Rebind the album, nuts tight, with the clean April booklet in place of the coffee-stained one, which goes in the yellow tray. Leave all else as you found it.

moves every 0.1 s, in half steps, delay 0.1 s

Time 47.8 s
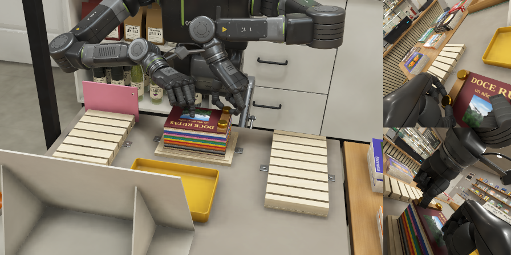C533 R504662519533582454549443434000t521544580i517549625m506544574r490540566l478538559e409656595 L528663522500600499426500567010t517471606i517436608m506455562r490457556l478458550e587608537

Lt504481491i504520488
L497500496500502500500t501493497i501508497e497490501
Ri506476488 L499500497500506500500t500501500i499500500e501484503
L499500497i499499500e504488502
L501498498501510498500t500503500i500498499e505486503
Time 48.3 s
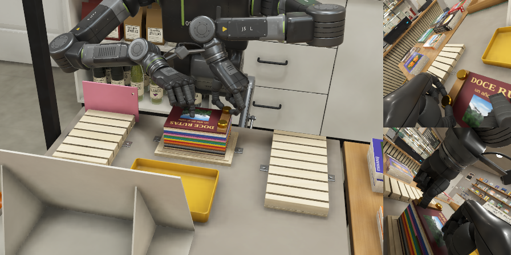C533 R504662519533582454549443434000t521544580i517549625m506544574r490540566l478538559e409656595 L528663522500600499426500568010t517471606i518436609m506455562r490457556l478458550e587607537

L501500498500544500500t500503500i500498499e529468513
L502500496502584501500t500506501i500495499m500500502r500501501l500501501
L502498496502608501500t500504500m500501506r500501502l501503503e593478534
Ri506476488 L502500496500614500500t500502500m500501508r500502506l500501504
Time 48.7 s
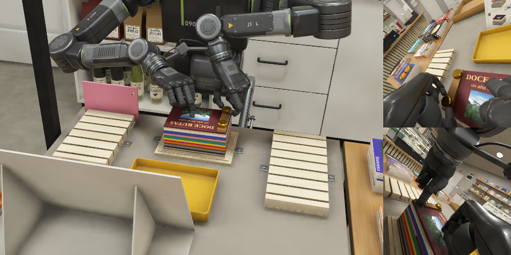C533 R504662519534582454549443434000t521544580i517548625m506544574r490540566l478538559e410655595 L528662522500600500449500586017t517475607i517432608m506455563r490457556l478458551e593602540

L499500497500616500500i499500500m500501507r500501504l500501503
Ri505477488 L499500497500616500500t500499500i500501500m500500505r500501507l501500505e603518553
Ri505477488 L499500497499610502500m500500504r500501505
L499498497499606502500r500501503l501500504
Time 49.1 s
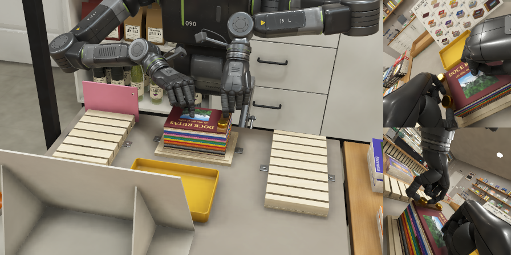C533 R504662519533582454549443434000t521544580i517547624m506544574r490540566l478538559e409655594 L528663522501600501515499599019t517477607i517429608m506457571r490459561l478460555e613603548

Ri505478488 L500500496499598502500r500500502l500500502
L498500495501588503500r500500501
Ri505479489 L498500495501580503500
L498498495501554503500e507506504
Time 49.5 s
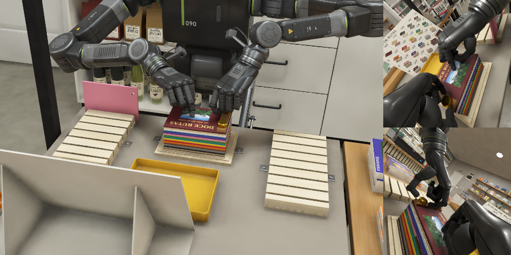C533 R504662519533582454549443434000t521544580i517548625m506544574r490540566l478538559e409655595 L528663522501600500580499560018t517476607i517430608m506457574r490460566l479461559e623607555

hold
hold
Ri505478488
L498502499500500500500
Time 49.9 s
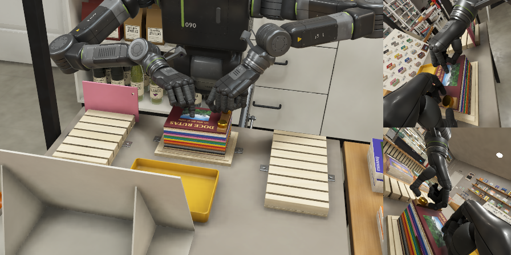C533 R504662519533582454549443434000t521544580i517548625m506544574r490540566l478538559e409656594 L528662521500600500592500540018t517476607i517430608m506457574r490460566l479461559e624607555

Ri505477488
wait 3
L498502499
hold
Ri505476488
hold
hold
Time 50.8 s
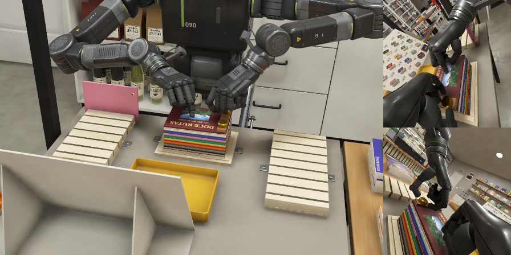C533 R504662519533582454549443434000t521544580i517548625m506544574r490540566l478538559e409656594 L528662522500600500592501540018t517476607i517430608m506457574r490460566l479461559e624608555

Ri505478489
Ri505477488
Ri505478489 L498502499501500498500
L500504500t500495500i500505500
hold
Ri505479489 Li500505500
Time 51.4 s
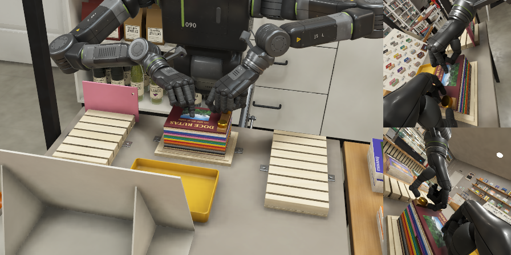C533 R504662519533582454549443434000t521544580i517547624m506544574r490540566l478538559e409656594 L528663522500600500592500539017t517475607i517431608m506457574r490460566l479461559e624608555

Li500501500
Lt500500499i501504498
Lt501489495i503513493m500500498r500500498l500500498
Lt502480489i504521487m500500497r500500497
Lt503477488i505523485m500500497r500500497l501500497
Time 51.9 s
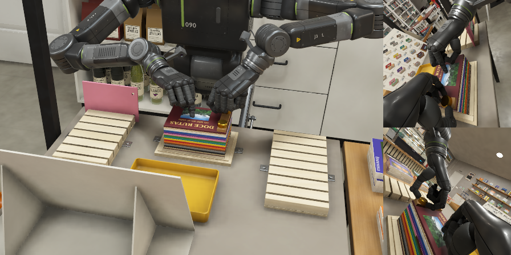C533 R504662519533582454549443434000t521544580i517548625m506544574r490540566l478538559e409656594 L528663522500600500592500540011t517471606i518435608m506457574r490460566l479461559e624608555

Ri505478488 L498500499t502478489i503523486m500500497r500500497
Lm500500497r500500497l501499498
Li504524486m500500497r500500497l500500498
Ri505477487 Lt502476486i504525483m500500497r500500497l500500498
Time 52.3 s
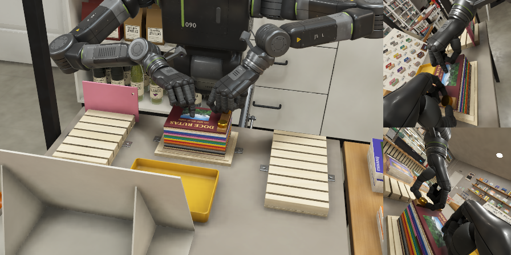C533 R504662519533582454549443434000t521544580i517548625m506544574r490540566l478538559e409656594 L528663522500600500592500540010t518471606i518435608m506457570r490460562l479461556e624608555

Ri505476487 Lm500500497l500500498
Lm500500497r500499497l500499498
Lt503476486m500500497l500499498
L498502499500496500500
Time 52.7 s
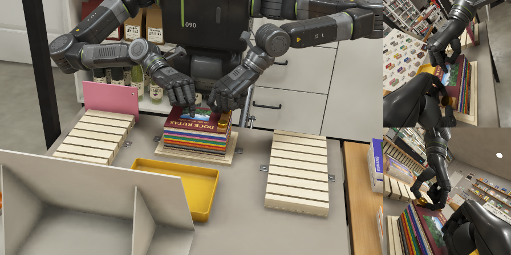C533 R504662519534582454549443434000t521544580i517548625m506544574r490540566l478538559e409656594 L528663522500600500592500539010t518471607i518435608m506456566r490460558l479460553e624608555

L498502499501472498500m500499498r499499499l500499499
L499502502503442499500
Ri506476487 L497502501502422501500
Ri506475487 L497502501500416500500r500499499
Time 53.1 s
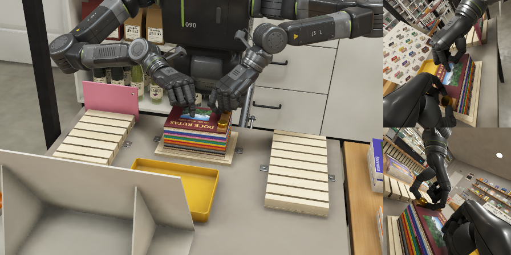C533 R504662519534582454549443434000t521544580i517548625m506544574r490540566l478538559e409656594 L528663522501600501583499555010t518471607i518435608m506456563r490458557l478459551e623607555

L497502501500416500500e460484473
Ri505476487 L497502501500416500500
Ri505477488 L497502501500414500500
L497502501501414498500e423482458
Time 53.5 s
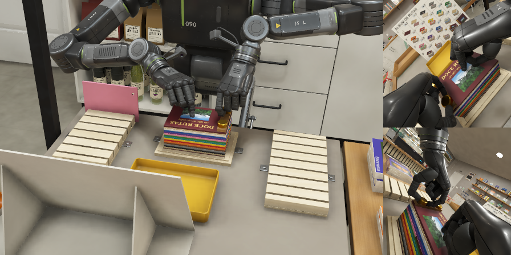C533 R505662519533582454549443434000t521544580i517547624m506544574r490540566l478538559e409656594 L528663522499600501541500591010t518471607i518435608m506455563r490458556l478458551e617604551

L496502500501414498500
Ri505478488 L496502498501416498500
L496502498500416500500e420492468
L496502498500416500500e416482475
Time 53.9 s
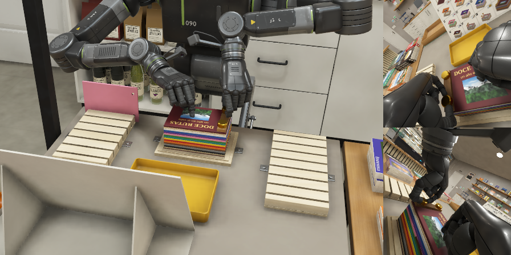C533 R505662519533582454549443434000t521544580i517547624m506544574r490540566l478538559e410655594 L528663522499600501491499600010t518471607i518435608m506455563r490458556l478458551e603601543

L496502498501416498500e413458485
L496502498501420498500e415436495
L496502498500444500500e440450503
Ri505478488 L496502498500472500500
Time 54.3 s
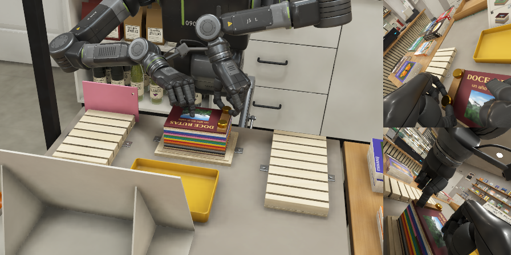C533 R504662519533582454549443434000t521544580i517548624m506544574r490540566l478538559e410655595 L528663522499600500439499579010t519471607i518435608m506455563r490458556l478458551e587594540

Ri505477488
L497502496
hold
L497500496t500486493i502516492
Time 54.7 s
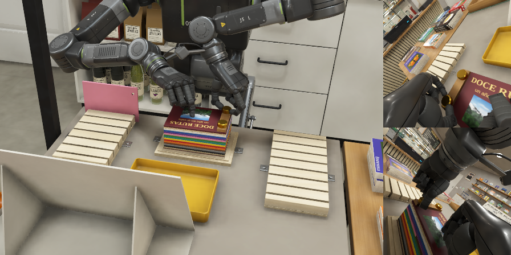C533 R504662519534582454549443434000t521544580i517548625m506544574r490540566l478538559e409656595 L528663522500600500426500567010t519470606i518435608m506455563r490458556l478458551e584591540

L499500497t500499500i500502500
L500498500t500501500i501499500
Lt500502500i501498500
L501500498500520500500t499502500i500498500
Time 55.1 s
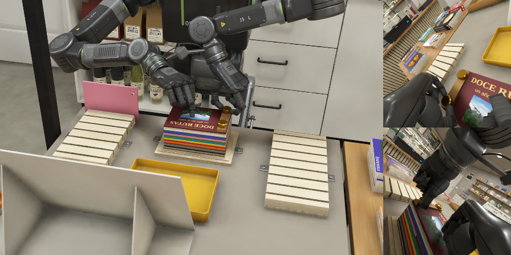C533 R504662519534582454549443434000t521544580i517548625m506544574r490540566l478538559e409656595 L528663522499600500426500567011t519471607i517434609m506455563r490458556l478458551e584591541

L500500496500558500500t499503500i499498500
L500498496500590500500t499504500i499496499m500501504r500502502l500501502e570492520
L502498496500602500500t499503500m500501506r500502506l500501503
L502500496500606500500t499502500i500498499m500500506
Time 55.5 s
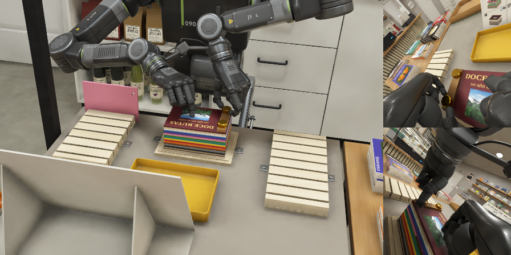C533 R504662519534582454549443434000t521544580i517548625m506544574r490540566l478538559e409656595 L528663522500600500452500588016t519475607i517431609m506456564r490458557l478459552e591591542

L502502496502606501500t499501500m500500506l501501505e603520540
L500500496502606501500i500501500m500500505r500500502
Ri505477488 L500500496499608502500m500500504r500500502l501501504e593526548
L500500496499604502500r500500502l500500502
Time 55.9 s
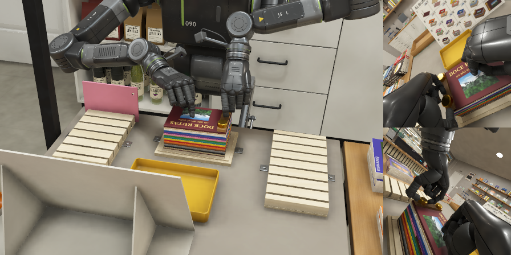C533 R504662519534582454549443434000t521544580i517548625m506544574r490540566l478538559e409656595 L528662522501600501522499597019t517477607i517429608m506457572r490460562l479460557e610593549

L498500495499592502500r500500502e548504534
L496500495501582503500r500500502l500500501
L490500506500558504500
L482502522496528507500r500500501
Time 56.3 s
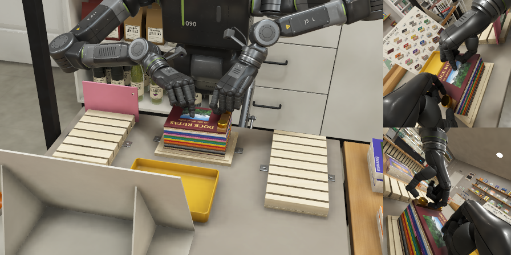C533 R504662519533582454549443434000t521544580i517548625m506544574r490540566l478538559e409656595 L528662522501600500577499564019t517477607i517430608m506456574r490460565l478460559e621596556

L492502532
L512502529
L523500503
L524502472
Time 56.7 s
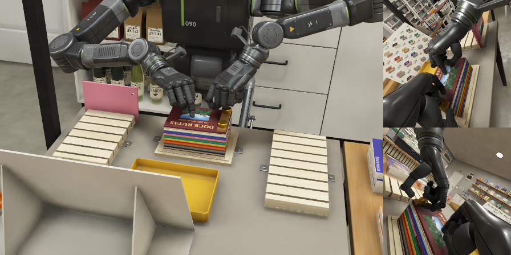C533 R504662519534582454549443434000t521544580i517548624m506544574r490540566l478538559e409656594 L527663527498600498584503554019t517477607i517430608m506456574r490460566l479461560e624597558

L526500455e509500509
L534502448
L517504446
L475506451502498501500i499506499
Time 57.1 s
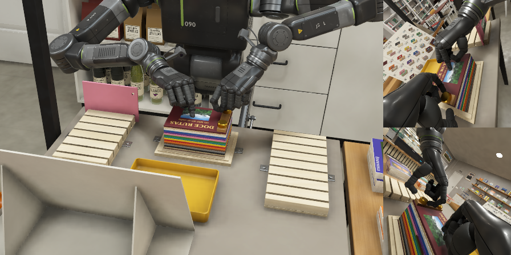C533 R504662520534582454549443434000t521544580i517549625m506544574r490540566l478538559e409656594 L532662522498600498585503553022t517477607i517425609m506456574r490460566l479461560e626598560

L451500477i500502499
L460500513
L470500536
L464500544t503498499i500499500
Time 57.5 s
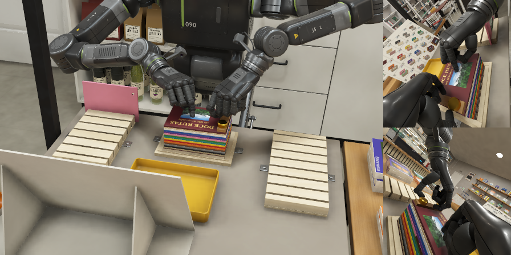C533 R505662519534582454549443434000t521544580i517548624m506544574r490540566l478538559e409656594 L527663516498600499584503554020t515479607i517430608m506456574r490460566l479461560e621597555

L483498545t506497499e501492503
Ri505478488 L520500544e531498527
L545500517t502498499
L539502482t499500500
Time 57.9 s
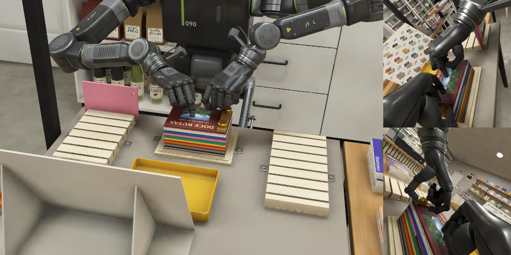C533 R505662519534582454549443434000t521544580i517548624m506544574r490540566l478538559e410655594 L524662525497600498584503554019t517477606i517429607m506456574r490460566l479461560e622596557

Ri505477488 L528500458
Ri505477488 L531502448i499501500
L514504446
L473504452i500507499
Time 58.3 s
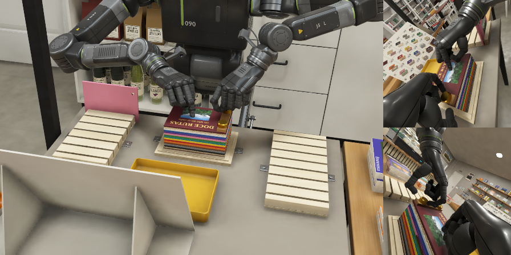C533 R504662520534582454549443434000t521544580i517549625m506544574r490540566l478538559e410656594 L532662521497600498584504554021t517476606i517425608m506456574r490460566l479461560e626598560

L451500477i500503500
L460500513i500501500e475486483
L470500536i500499500e488486494
L464500544e480486490
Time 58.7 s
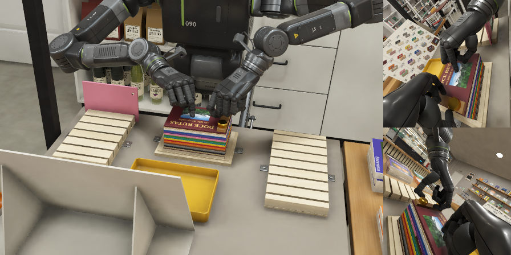C533 R505662519534582454549443434000t521544580i517548624m506544574r490540566l478538559e409656594 L527663517498600498584503554019t513478607i517431608m506456574r490460566l479461560e621597555

L482500549t508498499e499494502
L517500545t508496498e532506525
L544500516t503498499
L539502482t499500500
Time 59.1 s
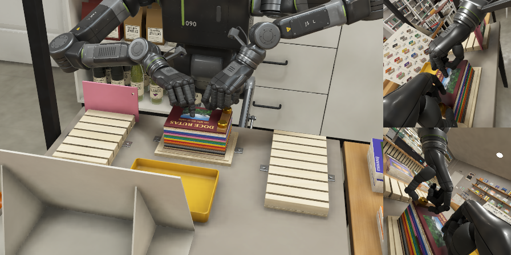C533 R504662519534582454549443434000t521544580i517548625m506544574r490540566l478538559e410655595 L525662526497600498584503554018t518476606i517430608m506456574r490460566l479461560e622595556

L530500459
L533502449
L514504446
L473504452i500507499
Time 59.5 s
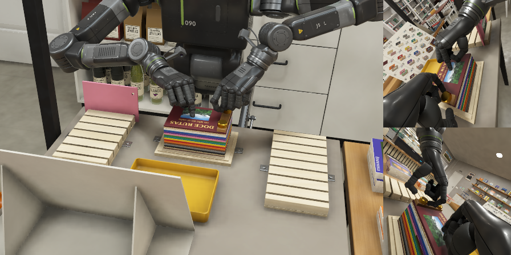C533 R504662520534582454549443434000t521544580i517549625m506544574r490540566l478538559e410656595 L532662521497600498584504554021t517476606i517424609m506456574r490460566l479461560e626598560

R496546498 L451500477i500502500e455484466
L460500513e471480483
L470500536i500499500
L464498544
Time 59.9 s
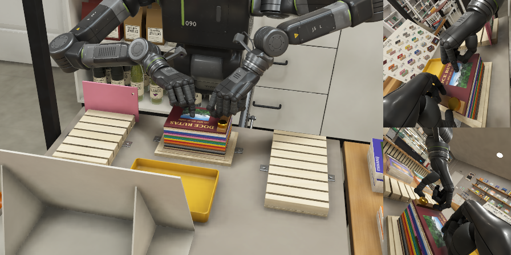C533 R505662519534582454549443434000t521544580i517547624m506544574r490540566l478538559e409655594 L527663517498600499584503554020t513478607i517430608m506456574r490460566l479461560e620596555

L483498545t506498499
L517498545t507496498
L543502517t502498499
L539500482t499500500
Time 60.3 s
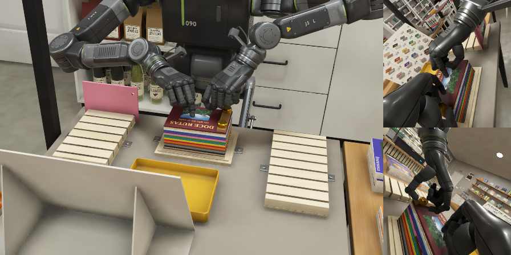C533 R505662519534582454549443434000t521544580i517548625m506544574r490540566l478538559e410655595 L526662526497600498584503554019t518477606i517430608m506456574r490460566l479461560e622595557

L528500458
L533502449
Ri505477488 L513504448i499505499e494500495
L475504453i500506499e461484471
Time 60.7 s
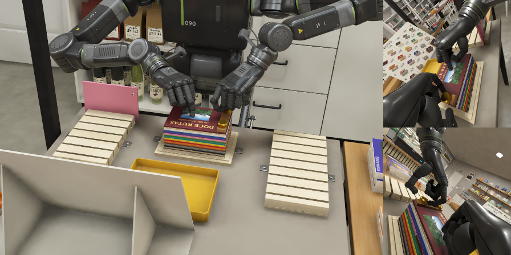C533 R504662520534582454549443434000t521544580i517548625m506544574r490540566l478538559e410656595 L532662521497600498584503554021t517476606i517425609m506456574r490460566l479461560e626597560

L451500477
L460500513i500500499
L468500535i500499500
L464500544
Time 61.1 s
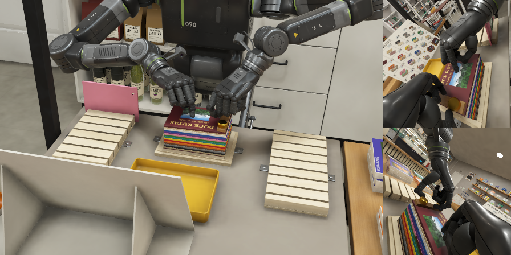C533 R505662519534582454549443434000t521544580i517548624m506544574r490540566l478538559e409656594 L527663516498600499584503554020t515478607i517430608m506456574r490460566l479461560e620595555

L473500540t507497499
L497498528t507496498
Ri504479489 L516500513
L513502505t499500500
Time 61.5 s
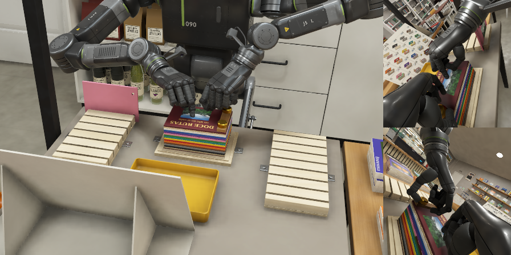C533 R505662519534582454549443434000t521544580i517548624m506544574r490540566l478538559e409656594 L523662524497600498584503554019t517477607i517429608m506456574r490460566l479461560e619594555

hold
hold
hold
L513500509
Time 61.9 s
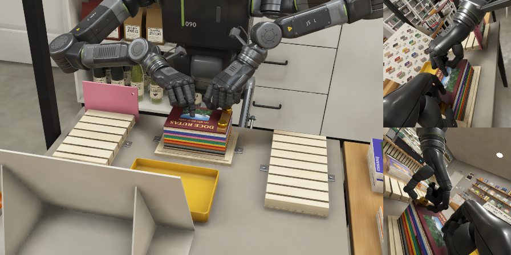C533 R504662519534582454549443434000t521544580i517548625m506544574r490540566l478538559e409656594 L525662526497600498584503554018t517476606i517429608m506456574r490460566l479461560e621595556

L525500513
L529500492
L523500464e512504508
L526502453e512504508
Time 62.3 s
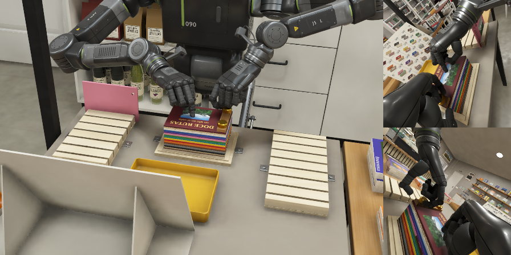C533 R504662519533582454549443434000t521544580i517548625m506544574r490540566l478538559e409656594 L529662527497600499584503554019t517476606i517429608m506456574r490460566l479461560e625596559

Ri505477489 L532502447e512506508
L502508452i499505499e482496486
L463504458i500505499
L450500488i500502500
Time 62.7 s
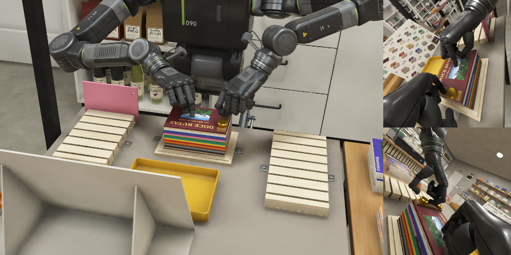C533 R505662519533582454549443434000t521544580i517546624m506544574r490540566l478538559e409655595 L531663517497600499584503554019t517476606i517429608m506456574r490460566l479461560e625596559

L461498523i500500499
L470500541t501500500i500499500
R497548501 L466500548t506499500
Ri504483491 L491502552
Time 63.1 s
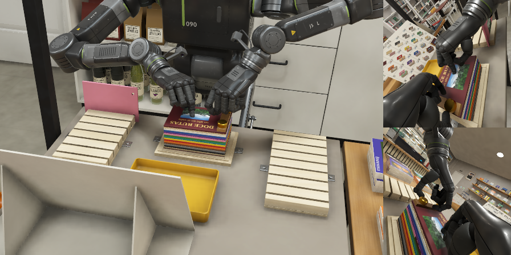C533 R505662519533583454549444434000t521544580i518545623m506544574r490540566l478538559e409655594 L526663520498600498584503554020t508478607i517430607m506456574r490460566l479461560e619594555

R497546501 L524498541t510497498
Ri504481490 L544502507t503499499
L537500472t499500500
L530500455
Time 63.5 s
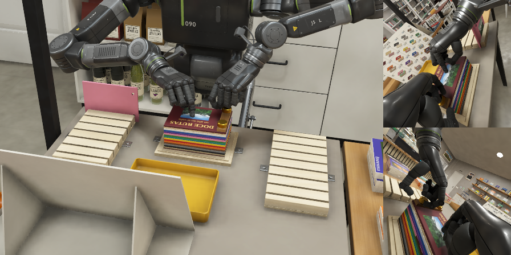C533 R505662520533582454549443434000t521544580i517548625m506544574r490540566l478538559e409656594 L529662526497600498584504554019t519476606i517429608m506456574r490460566l479461560e624596559

L532502447
L501504451i499506498e489510486
L461502458i500505499
R496546498 L450502488i500501500
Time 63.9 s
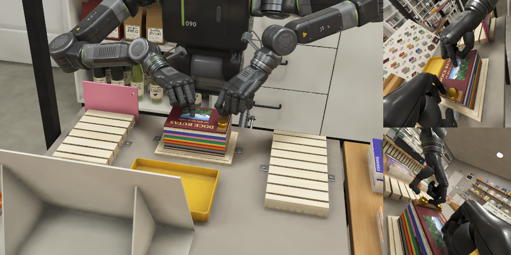C533 R505662519533582454549443434000t521544580i517547624m506544574r490540566l478538559e409656594 L531662517497600499584503554019t517477606i517430607m506456574r490460566l479461560e625597559

L464502522
Ri504481490 L470500541
L468498544t504499500
L491496547t508498499
